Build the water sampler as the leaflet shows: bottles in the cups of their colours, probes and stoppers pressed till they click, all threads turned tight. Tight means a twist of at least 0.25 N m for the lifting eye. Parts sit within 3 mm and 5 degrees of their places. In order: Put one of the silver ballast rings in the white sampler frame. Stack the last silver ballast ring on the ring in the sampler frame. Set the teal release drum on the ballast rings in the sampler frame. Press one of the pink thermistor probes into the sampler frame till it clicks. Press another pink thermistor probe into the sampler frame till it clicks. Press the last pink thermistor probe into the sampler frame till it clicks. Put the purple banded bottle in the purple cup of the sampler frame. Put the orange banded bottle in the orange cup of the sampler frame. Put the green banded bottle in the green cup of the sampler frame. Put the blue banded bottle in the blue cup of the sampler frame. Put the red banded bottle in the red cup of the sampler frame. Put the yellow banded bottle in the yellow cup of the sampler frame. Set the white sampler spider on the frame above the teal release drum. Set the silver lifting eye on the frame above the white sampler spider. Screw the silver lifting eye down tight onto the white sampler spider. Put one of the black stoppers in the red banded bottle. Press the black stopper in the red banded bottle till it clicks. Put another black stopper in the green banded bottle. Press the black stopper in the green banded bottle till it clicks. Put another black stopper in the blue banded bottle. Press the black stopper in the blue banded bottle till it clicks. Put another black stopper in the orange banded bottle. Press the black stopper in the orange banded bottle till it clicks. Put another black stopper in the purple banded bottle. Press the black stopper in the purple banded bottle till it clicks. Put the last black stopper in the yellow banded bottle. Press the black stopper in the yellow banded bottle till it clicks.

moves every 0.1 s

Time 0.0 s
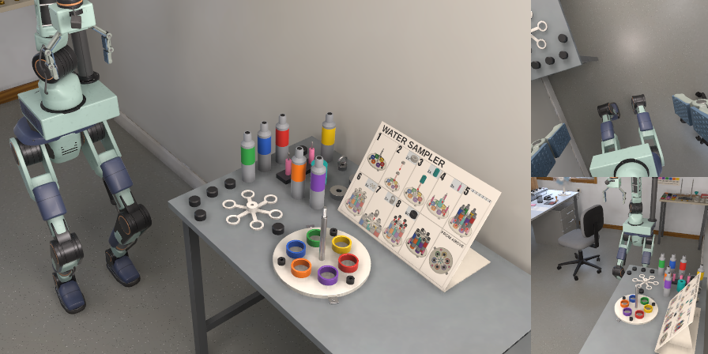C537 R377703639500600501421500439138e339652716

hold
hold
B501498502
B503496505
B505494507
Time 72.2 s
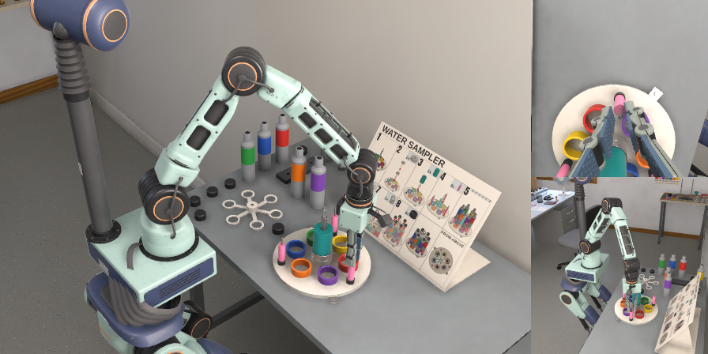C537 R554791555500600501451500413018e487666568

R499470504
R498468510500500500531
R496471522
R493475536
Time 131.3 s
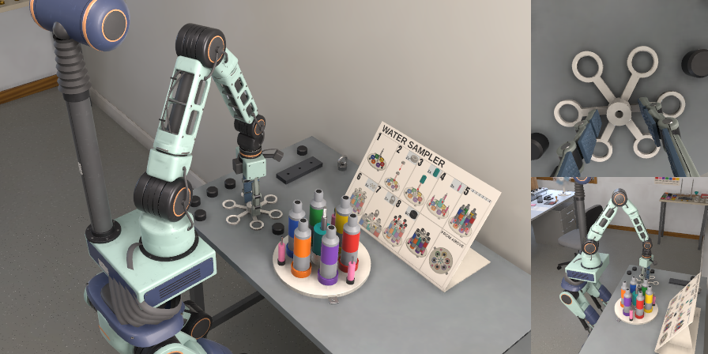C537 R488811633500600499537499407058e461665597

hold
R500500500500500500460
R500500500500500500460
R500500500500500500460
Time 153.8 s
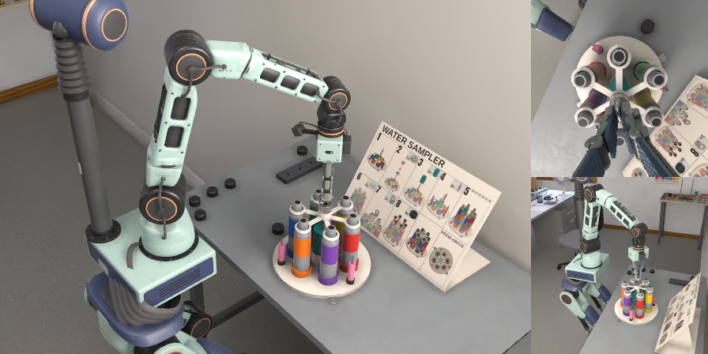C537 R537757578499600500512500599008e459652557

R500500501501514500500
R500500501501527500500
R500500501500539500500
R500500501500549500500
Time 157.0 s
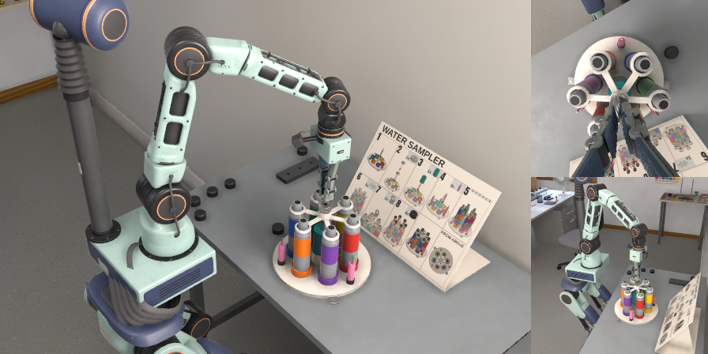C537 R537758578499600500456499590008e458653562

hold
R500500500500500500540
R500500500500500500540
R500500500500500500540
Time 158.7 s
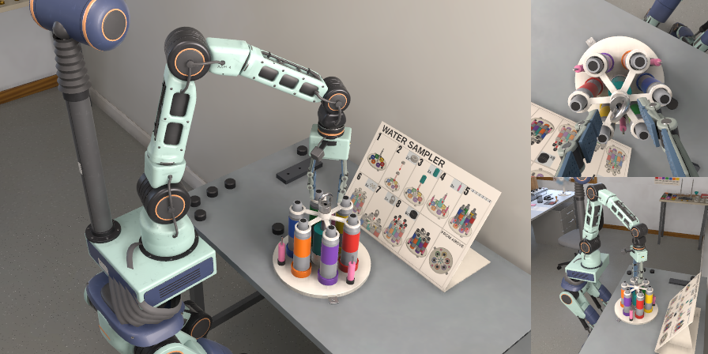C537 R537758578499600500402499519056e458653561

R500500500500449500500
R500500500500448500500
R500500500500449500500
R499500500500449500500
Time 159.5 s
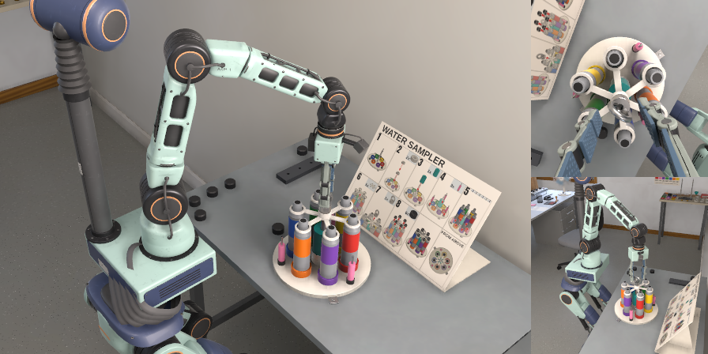C537 R537758578499600501478500403056e458653559

R500500501500451500480
R500500500500458500500
R500500500500468500500
R500500500500481500500
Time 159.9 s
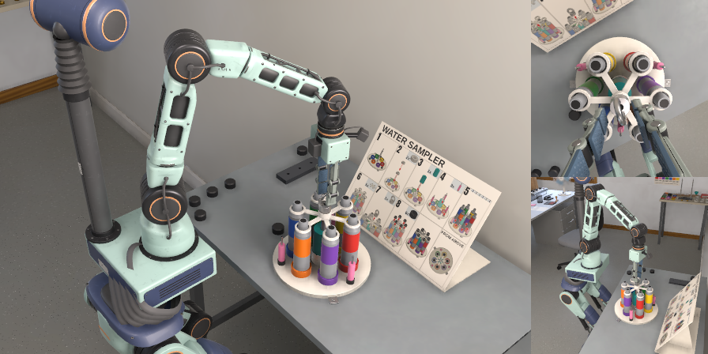C537 R537758578499600501539501408038e458653558

hold
hold
R500500500500501500464
hold
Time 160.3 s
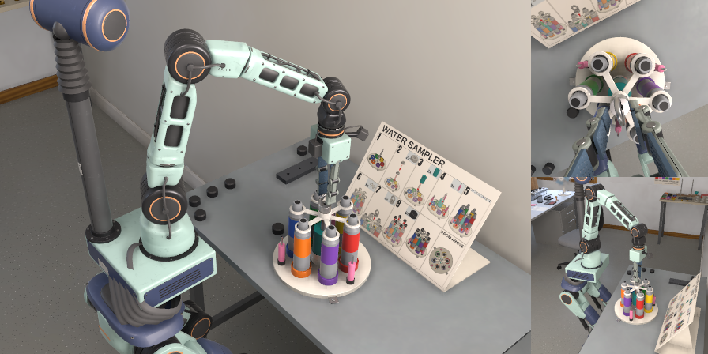C537 R537758578499600501544501410025e458653558

hold
hold
hold
hold
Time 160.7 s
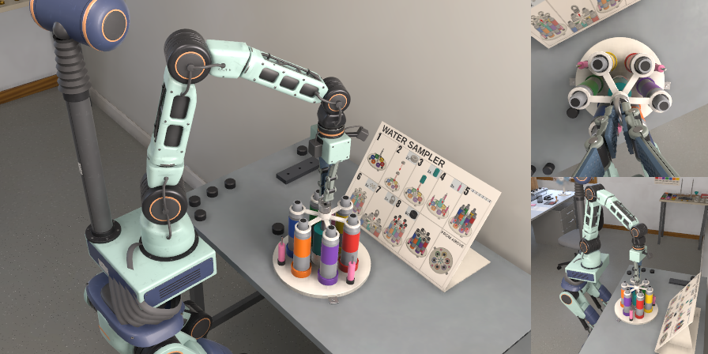C537 R537758578499600501544501410008e458653558

R500500500500502500500
R500500500500512500500
R500500500500525500500
R500500500500538500500
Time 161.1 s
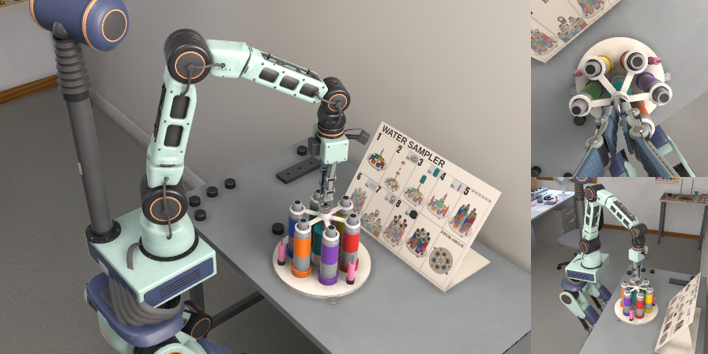C537 R537758578499600501519501402008e458653559

R500500500500547500500
R500500500500551500500
R500500501500550500500
R500500501500551500500
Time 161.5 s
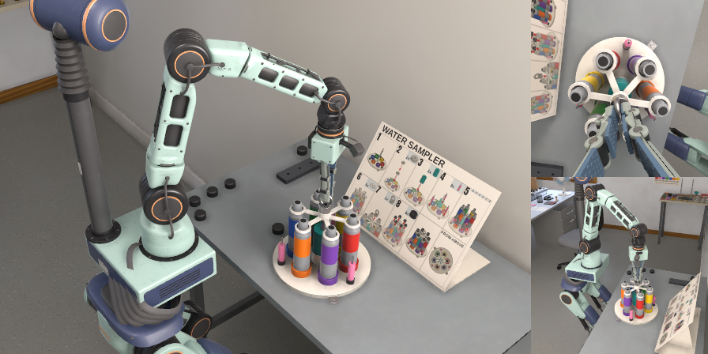C537 R537758577499600500447500415008e458653559

R500500501500551500500
R500500501500551500500
R500500501500551500500
R500500502501551500500
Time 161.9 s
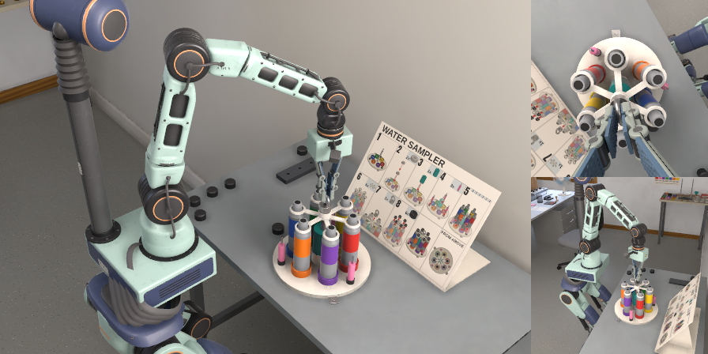C537 R537758577499600500406499466008e458653560

R500500502501551500500
R501500502501551500500
R501500502501551500500
R501500502501551500500
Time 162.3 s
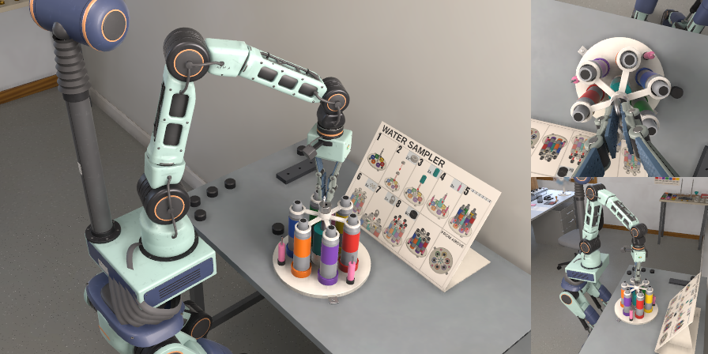C537 R537758577499600500413499550008e458653561

R501500502501550500500
R501500502501542500500
R502500502501533500500
R502500502501519500500
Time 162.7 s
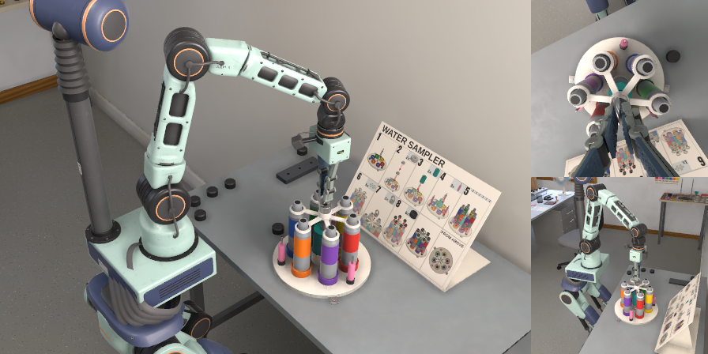C537 R537758577499600500454499589008e458653561

hold
hold
R502500501500500500540
R502500501500500500540
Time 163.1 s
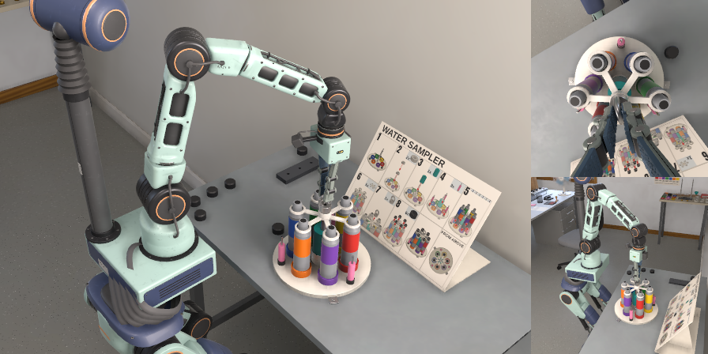C537 R537758578499600500456500590016e458653561

R500500500500500500540
R499500500501500500534
hold
hold
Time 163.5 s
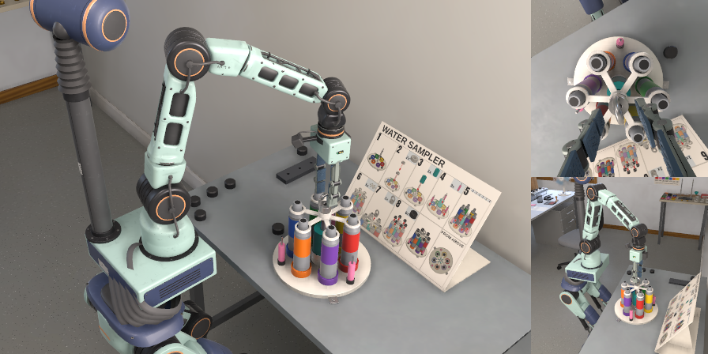C537 R537758578499600501456499590049e458653561

hold
hold
R500500500500498500500
R500500500500487500500
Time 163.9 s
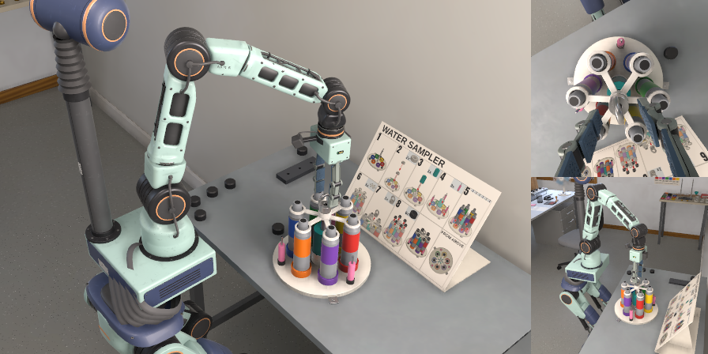C537 R537758578499600501453499588056e458653561

R500500500500474499500
R501500500500462499500
R500500500499453500500
R500500500499450500500
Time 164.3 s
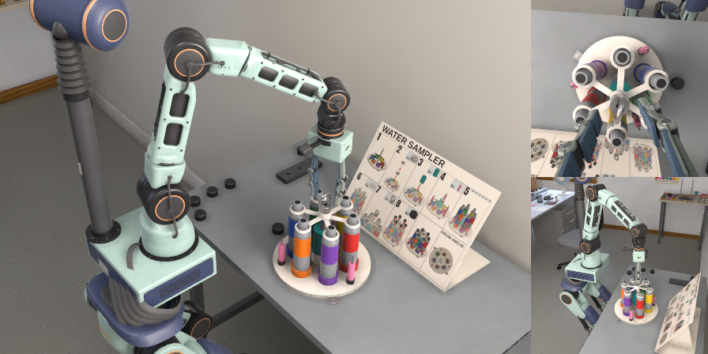C537 R537758578499600500411499546056e458653561

R500500500500450500500
R500500499500449500500
R500500500500449500500
R500500500500449500500
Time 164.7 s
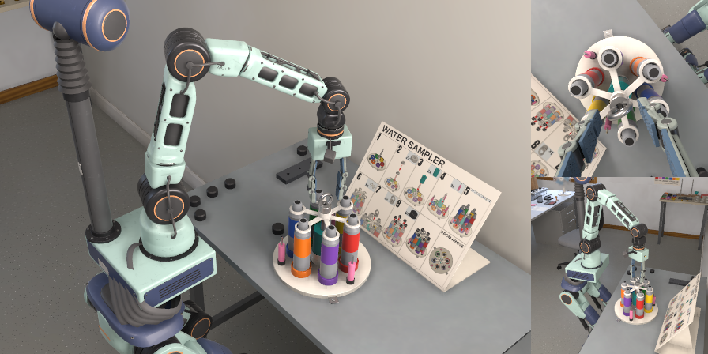C537 R537758578499600500404499472056e458653560

R500500500500449500500
R500500500500449500500
R500500500500449500500
R500500500500449500500
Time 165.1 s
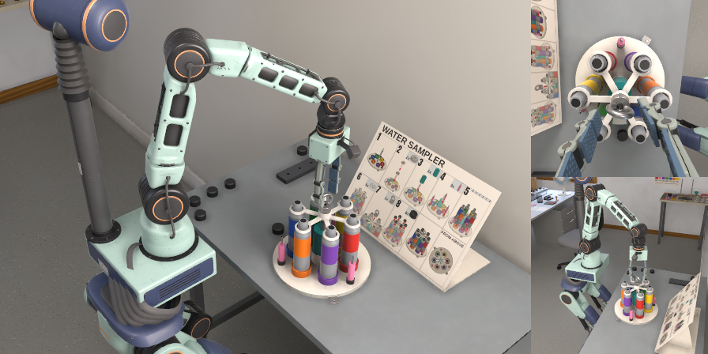C537 R537758578499600501450500413056e458653560

R500500500500449500500
R500500500500449500500
R500500500500450500480
R501500500500458500500
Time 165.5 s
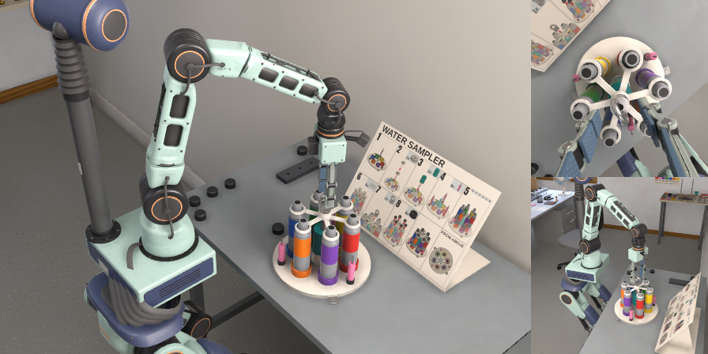C537 R537758578499600501523501403054e458653559

R500500500500467500500
R500500500500482500500
R500500500500494500500
hold
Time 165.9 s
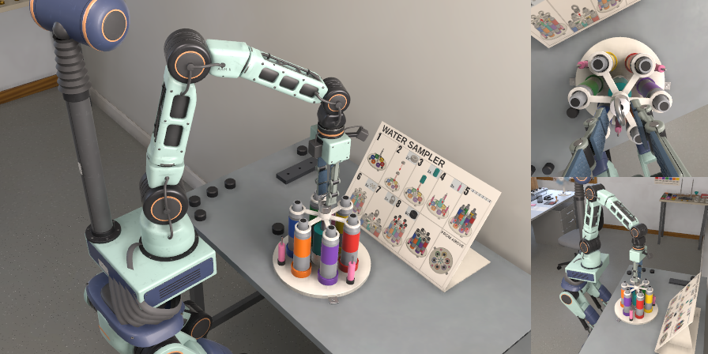C537 R537758578499600501545501410036e458653559

R500500500500500500464
hold
hold
hold
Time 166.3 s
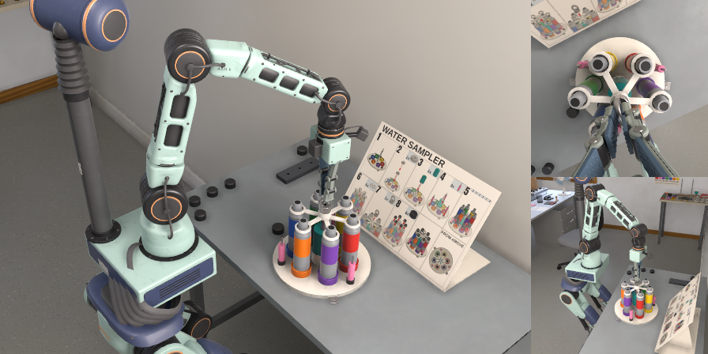C537 R537758578499600501545501411008e458653559

hold
hold
R500500500500502500500
R500500500500513500500
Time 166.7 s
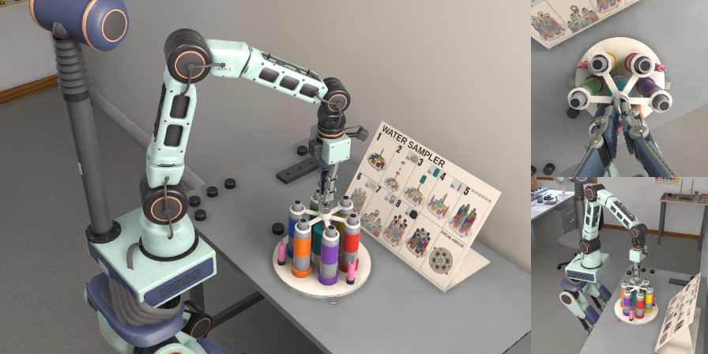C537 R537758578499600501541501409008e458653559

R500500500500526500500
R500500500500538500500
R500500500500547500500
R500500501500550500500
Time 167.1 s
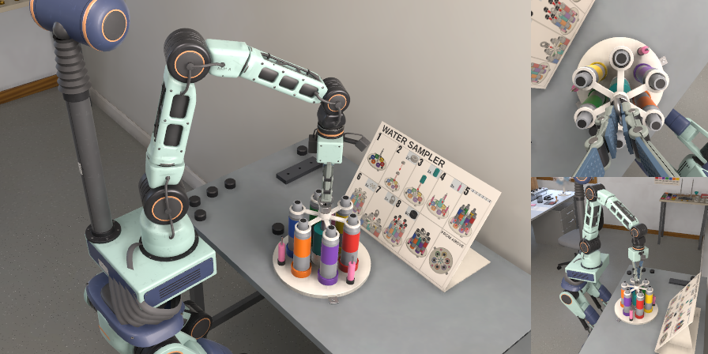C537 R537758578499600501483500402008e458653559

R500500501500551500500
R500500501500551500500
R500500501500551500500
R500500501500552500500
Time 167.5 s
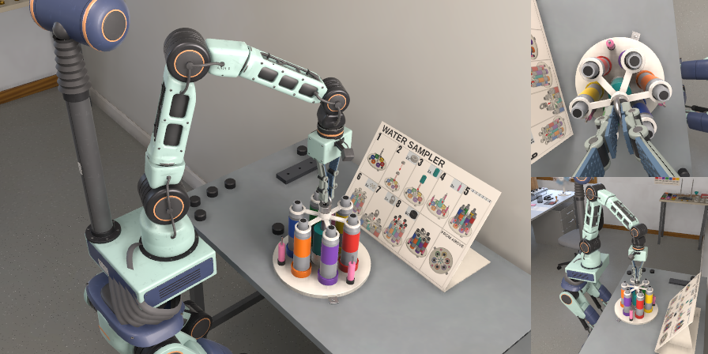C537 R537758577499600500425500433008e458653560

R500500501501551500500
R500500502501551500500
R500500502501551500500
R501500502501552500500
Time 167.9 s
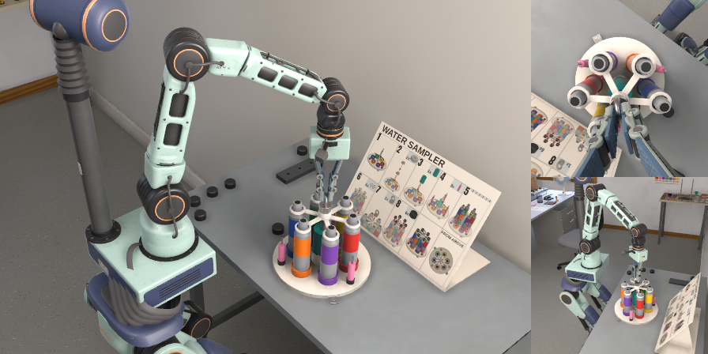C537 R537758577499600500401499514008e457653561

R501500502501551500500
R501500502501551500500
R501500502501549500500
R501500502501542500500
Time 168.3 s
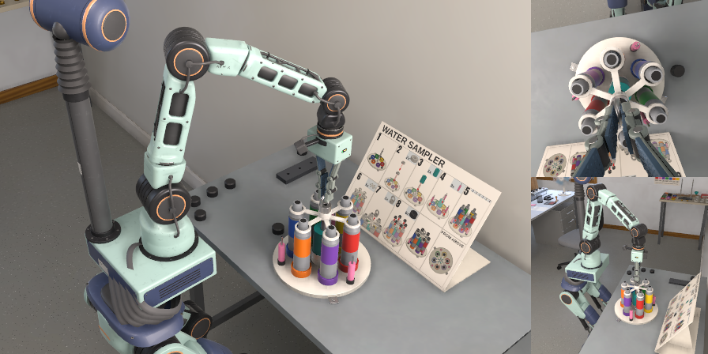C537 R537758577499600500436499577008e457653562

R502500502501533500500
R502500502501519500500
hold
hold
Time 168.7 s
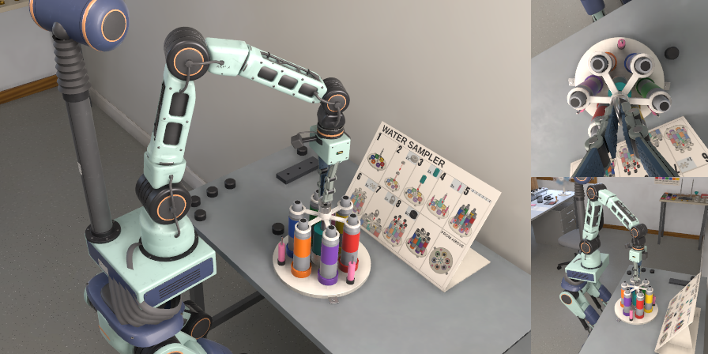C537 R537758577499600500456499590008e458653562

R502500501500500500540
R502500501500500500540
R500500501500500500540
R499500500501500500535
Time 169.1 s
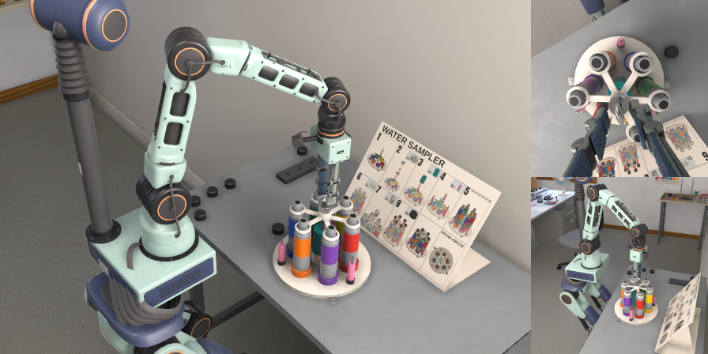C537 R537758578499600500456500590033e458653562

hold
hold
R500500500500497500500
R500500500500487500500
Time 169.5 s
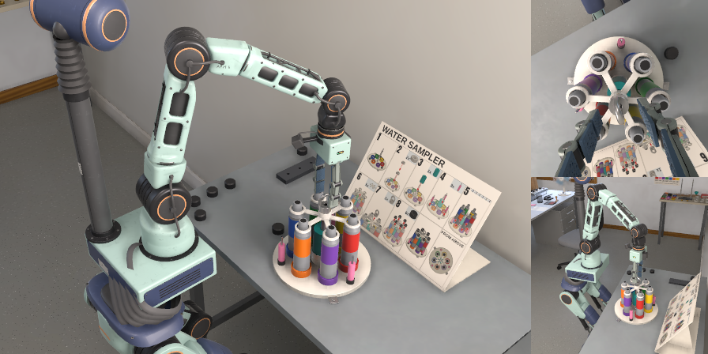C537 R537758578499600501452499588055e458653562

R500500500500475499500
R500500500500462499500
R500500500500453500500e502500495
R501500500499450500500
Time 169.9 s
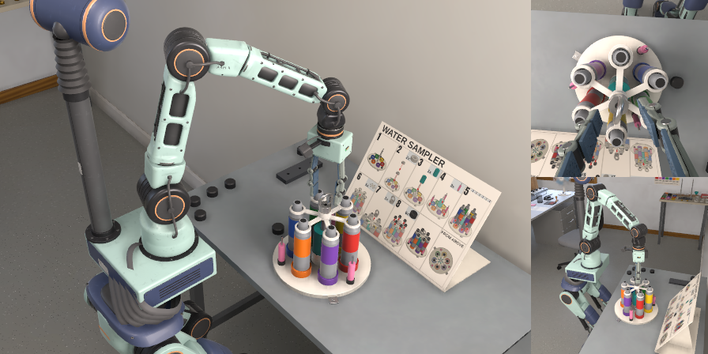C537 R537758578499600501411499546055e458653561

R501500499500449500500
R500500500500448500500
R500500500500449500500
R500500500500449500500
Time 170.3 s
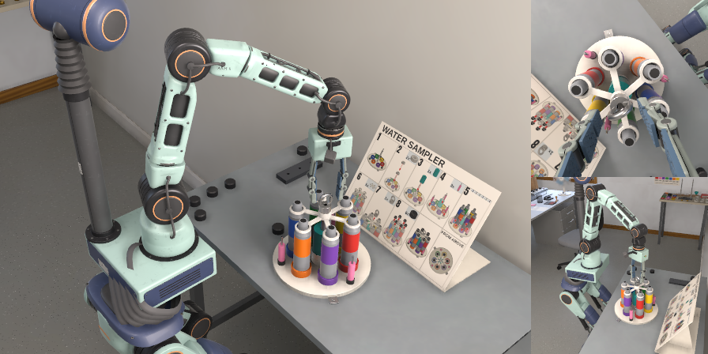C537 R537758578499600500404499471055e458653560

R500500500500449500500
R500500500500449499500
R500500500500449500500
R500500500500449500500
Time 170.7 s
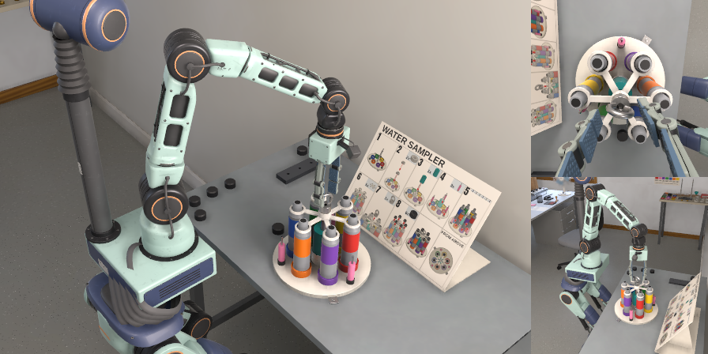C537 R537758578499600501443500418055e458653559

R500500500500449500500
R500500500500449500500
R500500500500450500480
R500500500500458500500
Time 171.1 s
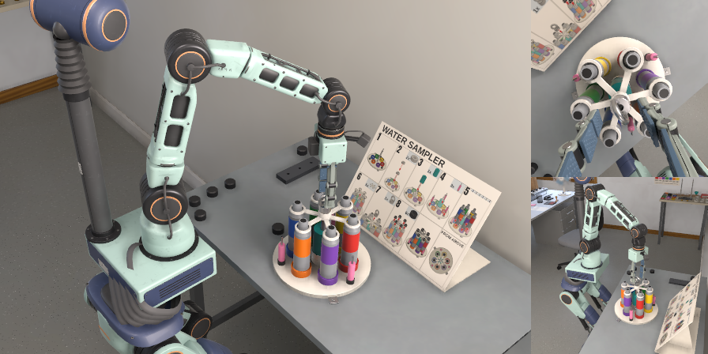C537 R537758578499600501523501403052e458653559

R500500500500468500500
R500500500500481500500
R500500500
hold
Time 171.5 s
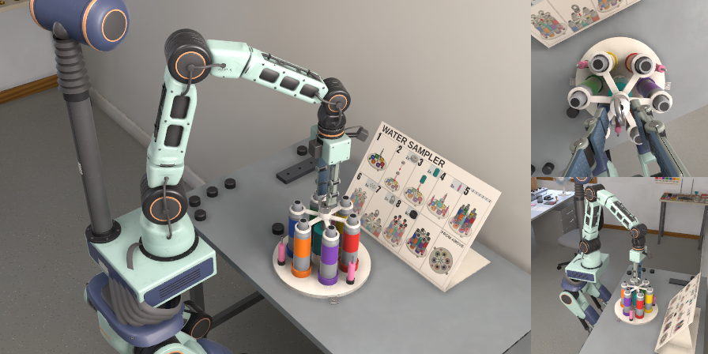C537 R537758578499600501545501411035e458653559

R500500500500500500464
R500500500
hold
hold
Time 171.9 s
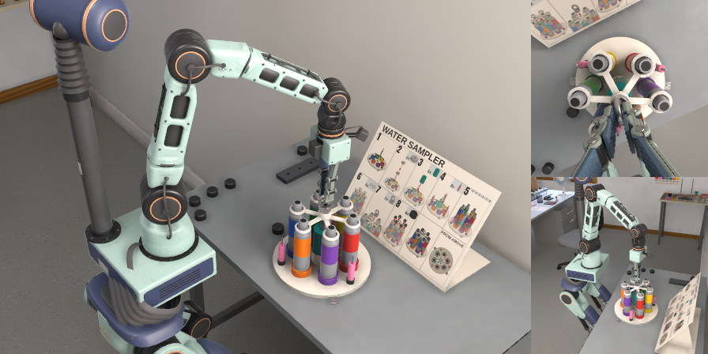C537 R537758578499600501545501411008e458653559

hold
hold
R500500500500503500500
R500500500500513500500
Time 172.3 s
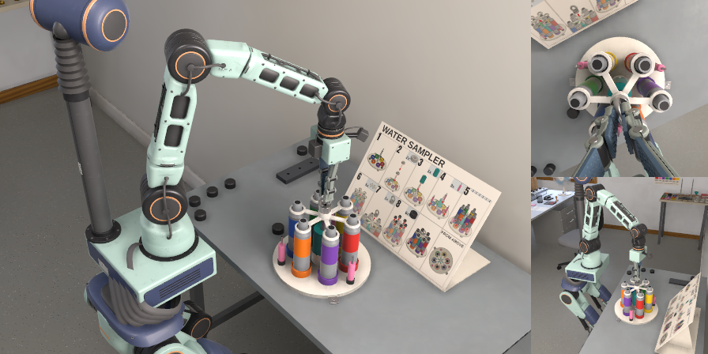C537 R537758578499600501541501409008e458653559

R500500500500526500500
R500500500500538500500
R500500500500547500500
R500500501500550500500
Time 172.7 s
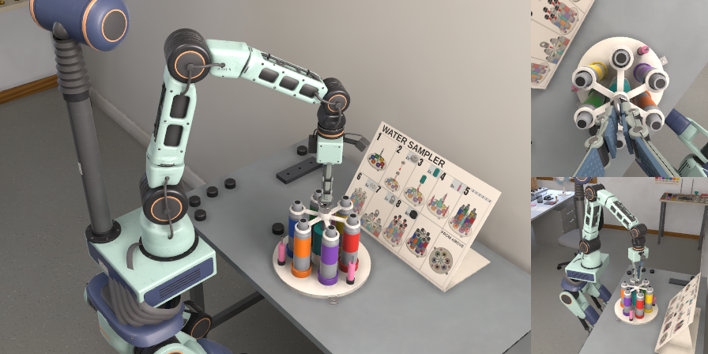C537 R537758578499600501483501401008e458653559

R500500501500551500500
R500500501500551500500
R500500501500551500500
R500500501500551500500
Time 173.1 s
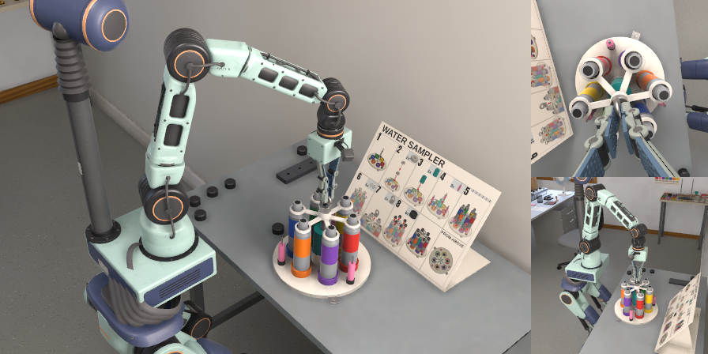C537 R537758577499600500419500441008e458653560

R500500501500551500500
R500500502500551500500
R500500502501551500500
R501500502501551500500
